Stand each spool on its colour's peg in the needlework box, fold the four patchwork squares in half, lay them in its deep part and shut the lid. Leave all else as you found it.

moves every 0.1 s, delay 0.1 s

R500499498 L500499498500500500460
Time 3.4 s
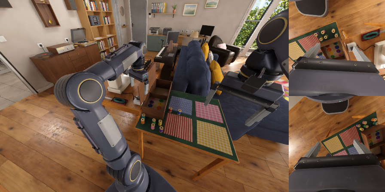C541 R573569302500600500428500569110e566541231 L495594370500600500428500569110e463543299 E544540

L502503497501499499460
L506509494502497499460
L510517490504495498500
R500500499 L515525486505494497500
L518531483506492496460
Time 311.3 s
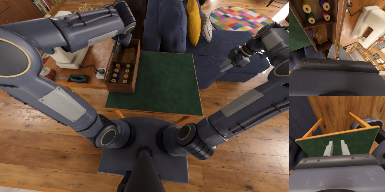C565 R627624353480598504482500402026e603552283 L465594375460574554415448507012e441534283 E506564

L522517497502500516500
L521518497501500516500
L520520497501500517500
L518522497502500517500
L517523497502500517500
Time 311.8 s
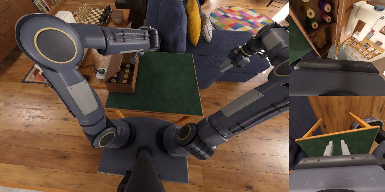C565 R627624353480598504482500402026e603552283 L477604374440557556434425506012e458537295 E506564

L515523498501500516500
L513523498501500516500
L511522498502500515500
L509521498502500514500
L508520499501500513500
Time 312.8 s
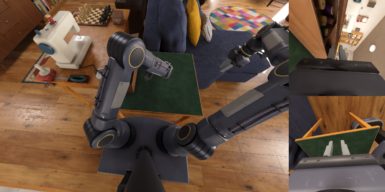C565 R626624353480598504482500402026e602552282 L488625373420519558478402501012e491556309 E506564

L500505499
L499502499500500501500
hold
hold
L500501499501500501500
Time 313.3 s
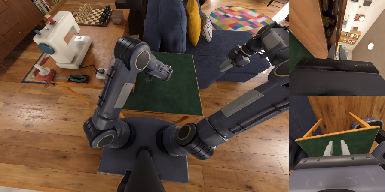C565 R626624353480598504482500402026e602552282 L489627373420515557483401502012e494559310 E506564

L500503499501500502500
L501504499500500502500
L501504499500500502500
L501504499500500503500
L500505499500500503500
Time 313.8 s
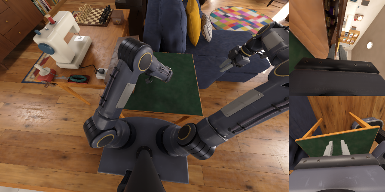C565 R626624353480598504482500402026e602552282 L489629373419512557486401501012e496561311 E506564

L500505499501500503500
L499505499501500503500
L499505499500500503500
L499505499500500503500
L499504499500500503500
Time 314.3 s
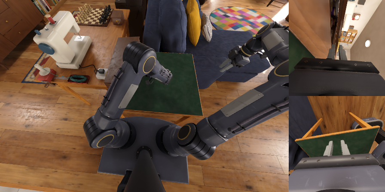C565 R626624353480598504482500402026e602552282 L490632373418507557492400501012e499564312 E506564

L500504499500500503500
L500505499501500503500
L499505500501500502500
L499504500500500502500
L499502499500500502500
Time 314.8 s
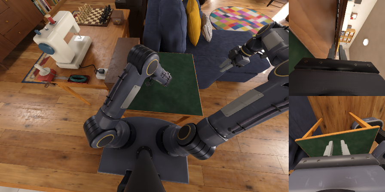C565 R626624353480598504482500402026e602552282 L490635373418502558497400500012e502568313 E506564

L499502499500500502500
L499503499
L499503499500500501500
L499502499500500502500
L499501499
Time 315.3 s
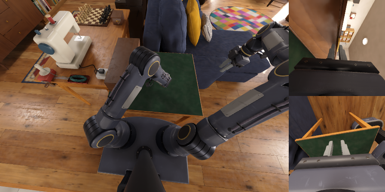C565 R626624353480598504482500402026e602552282 L490636373418500557500400500012e504570313 E506564

L499501499501500501500e506503497
L499502499e509503494
L500502499500500501500e508504495
L499502499
L499499499
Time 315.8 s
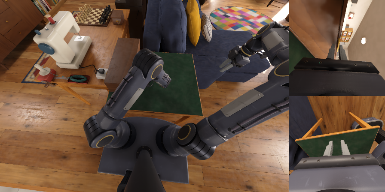C565 R626624353480598504482500402026e602552283 L490637373418497557503400499013e507572312 E506564

L499499499500500499500
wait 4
L499500500
hold
L499501499
hold
hold
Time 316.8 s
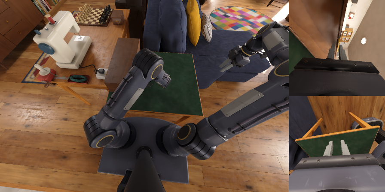C565 R626624353480598504482500402026e602552282 L490637373418497557503400499013e507572311 E506564

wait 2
R499499499500500500540 L499499499500500500540
R499499499500500500540 L499498499500500500540
R499499499500500500540 L499498499500500500540
R499498499500500500540 L500498499500500499540
R499498499500500500540 L503499497500500499540
R499499499500500500540 L506500494500500500540
R499499499500500500540 L511500491500500500540
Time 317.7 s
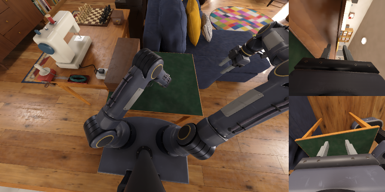C565 R626624353480598503482500402061e602552282 L490636372418498557502400499046e507571311 E506564

R499499499500500500540 L514500489500500500540
R499499500501500499533 L518498486500500500540e516502485
L520496483500500499526e517500482
R499499499500500500500 L520493482500501496500e508492484
L516490484500502491500
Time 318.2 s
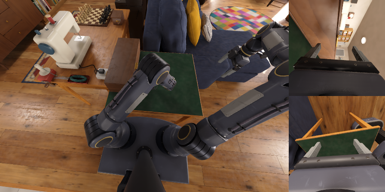C565 R626625353480598504483501402110e602552282 L499636366418498558502400499110e513572305 E506564

L513486485500503488500
L511484486500503488500
L511483486499503488500
L511482486499503488500
L511482486500502487500
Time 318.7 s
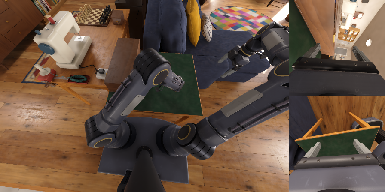C565 R626625353480598504483500402110e602552283 L506629359422513561484401501110e508561299 E506564

L511482485500502487500
L512482486500503488500
L511482486500503488500
L511483486499503488500
L510484487499502489500
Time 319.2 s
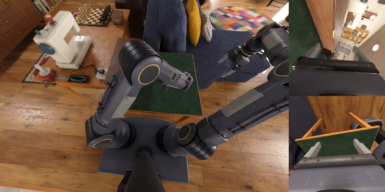C565 R626625353480598504483500402110e602552283 L513621352430530565463407502110e500550292 E506564

L508487490500502491500
L507489492500502493500
L505491493500501494500
L503494494500500496500
L501496497500500498500
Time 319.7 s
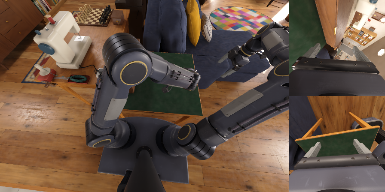C565 R626625353480598504483500402110e602552283 L517614347438541567449414505110e493544288 E506564

hold
hold
hold
hold
hold
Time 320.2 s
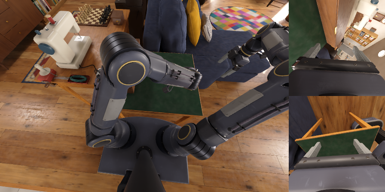C565 R626625353480598504483500402110e602552283 L518613346439542567447415505110e493543288 E506564

hold
hold
hold
hold
hold
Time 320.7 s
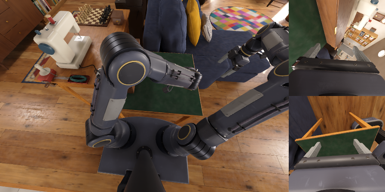C565 R626625353480598504483500402110e602552283 L518613347439542567447415505110e493543288 E506564

done
